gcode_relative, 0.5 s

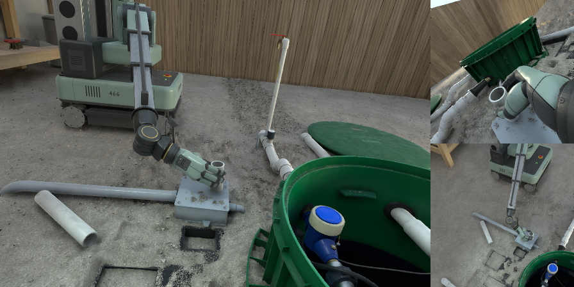R 482 -756 137, 77 45 -46, 50 -87 -1, 35, tips 15 20 124, 21 69 126, 4 72 126, -12 69 122. Camera 415 -1422 530, 7 91 -41, 99 -3 11

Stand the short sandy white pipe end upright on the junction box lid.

G91 G1 X0.2 Y0.5 Z-8.7 A-0.7 B2.5 C0.0 S19.7
M100 (thumb) 1.4 -0.5 0.1
